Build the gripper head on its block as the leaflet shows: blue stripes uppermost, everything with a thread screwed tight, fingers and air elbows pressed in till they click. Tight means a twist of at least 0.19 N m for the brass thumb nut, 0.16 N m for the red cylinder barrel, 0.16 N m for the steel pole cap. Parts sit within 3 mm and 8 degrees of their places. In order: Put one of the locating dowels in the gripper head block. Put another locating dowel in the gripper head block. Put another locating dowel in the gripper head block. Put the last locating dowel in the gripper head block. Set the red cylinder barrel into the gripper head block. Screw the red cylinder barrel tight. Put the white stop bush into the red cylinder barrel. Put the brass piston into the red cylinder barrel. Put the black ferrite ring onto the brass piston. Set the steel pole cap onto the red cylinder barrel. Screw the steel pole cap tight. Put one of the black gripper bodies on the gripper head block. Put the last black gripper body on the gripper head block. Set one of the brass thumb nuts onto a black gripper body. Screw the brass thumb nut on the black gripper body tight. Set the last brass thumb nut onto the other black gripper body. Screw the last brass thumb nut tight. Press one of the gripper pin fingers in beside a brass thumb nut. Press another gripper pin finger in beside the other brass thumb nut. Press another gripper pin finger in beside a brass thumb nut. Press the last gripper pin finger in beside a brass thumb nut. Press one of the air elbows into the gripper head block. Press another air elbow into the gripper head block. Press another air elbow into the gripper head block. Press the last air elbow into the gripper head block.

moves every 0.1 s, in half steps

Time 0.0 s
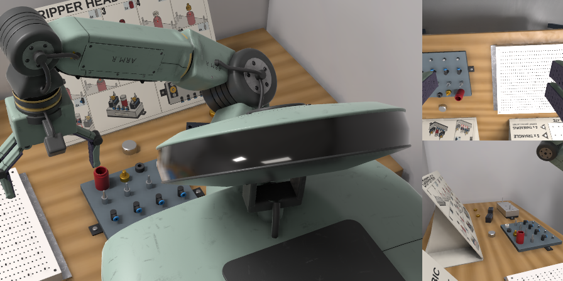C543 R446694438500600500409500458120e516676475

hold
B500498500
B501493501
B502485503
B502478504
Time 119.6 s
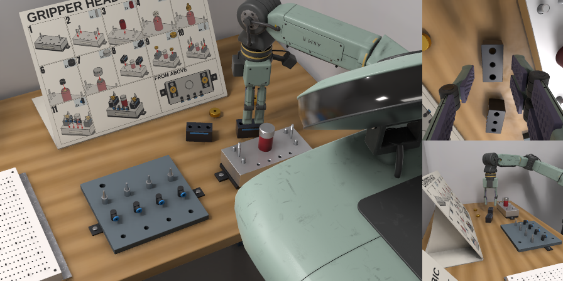C543 R529752547500600499511499401044e599693490

R500532500
R500514500
hold
hold
R500516500
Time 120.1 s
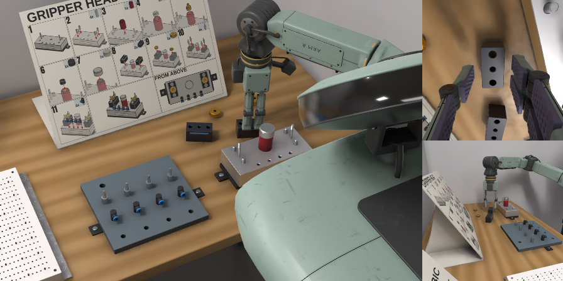C543 R529755547500600500511500401044e599694490

R498530501
R497532499
R499524498
R502514499
hold
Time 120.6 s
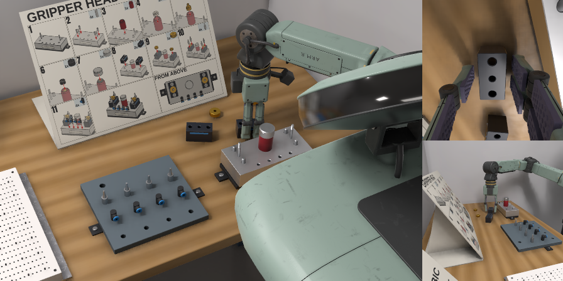C543 R529761547500600500511500401044e600697491

hold
R500500500500498500460
R500500500500498500460
R500500500500500500460
R500500500500500500461
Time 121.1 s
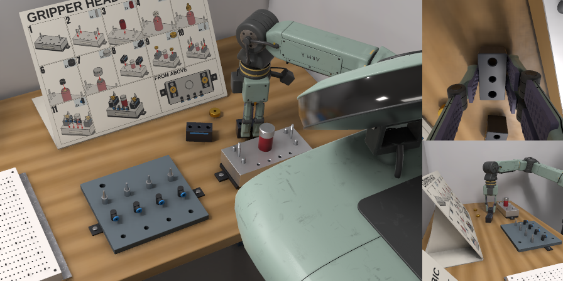C543 R529761547500600500511500401030e600697491

hold
hold
hold
hold
R500480500
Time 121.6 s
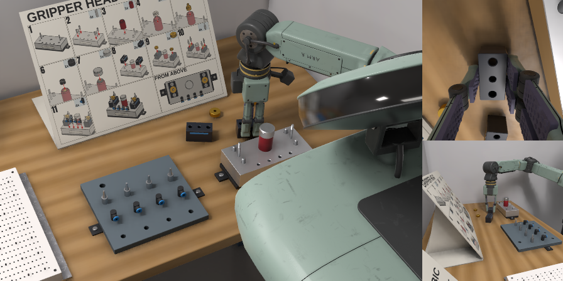C543 R529761547500600500512500401030e600697491

R500460500
R503442497500494500500
R508436493500484500500
R512446492500470500500e509490489
R513462489500458500500
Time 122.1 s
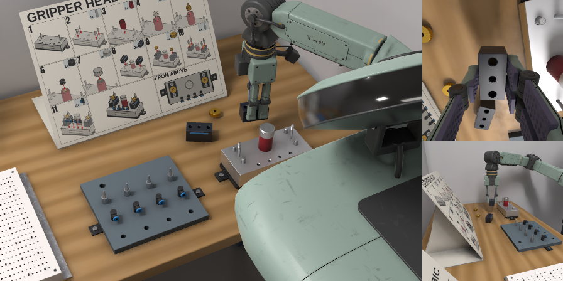C543 R531747546500600500527500404030e600692489

R515472489500450500500
R515474489500446500500
R517474486500444500500
R517476486500442500500
R520478485499440498500
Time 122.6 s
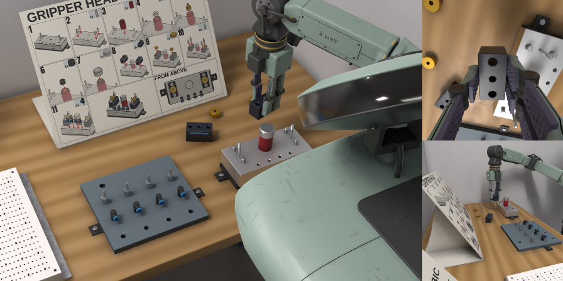C543 R535740542500600501572501431030e604693486

R520478485499438498500
R520476485500436500500
R520476485498436501500
R519478486498438501500
R519478486500438500500
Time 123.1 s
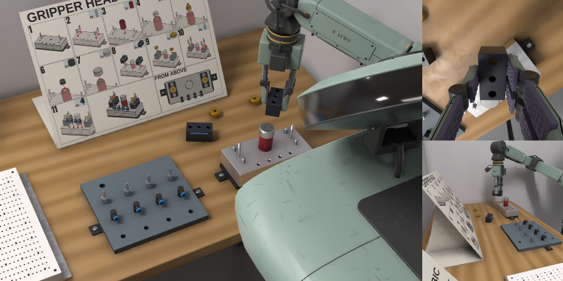C543 R541734538499600500599501483030e608695483

R520478485500440500500e513486481
R522478483500442500500e512482479
R522478483500444500500
R522482485500448500500
R524490484499456498500e518496478
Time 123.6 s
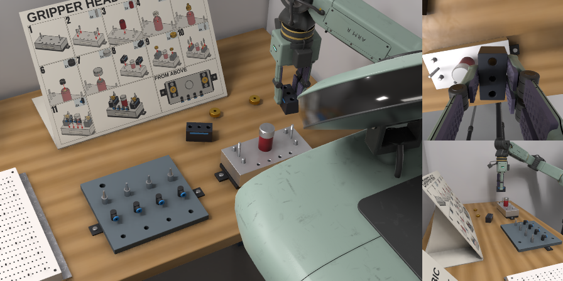C543 R547729534500600500594500534030e613694479

R526502481499464498500e518486471
R517528486500480500500e518500478
R508552493
R502548499
R500530500500500500500
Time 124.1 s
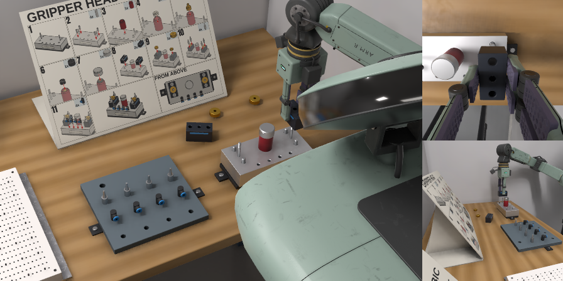C543 R550737532500600500589500546030e617696474

R499512498
hold
R500500500
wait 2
R500500500
R501502502
R501506502
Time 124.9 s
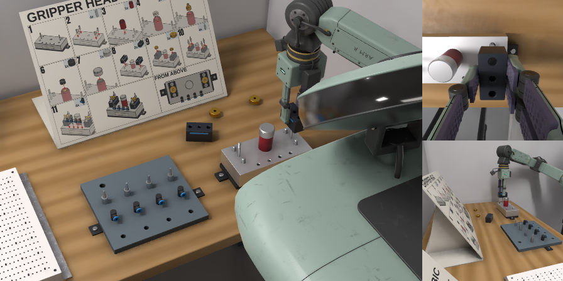C543 R550739532500600500589500546030e617697474

R500508500
R499510498
R500510500
R500510500
R500510500
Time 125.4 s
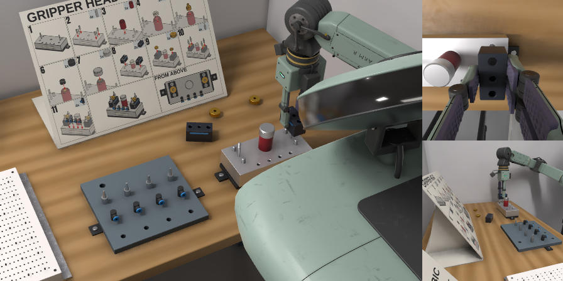C543 R550742532500600500589500546030e618698474

R500510500
R500510500
R500510500
R500508500
R500510500
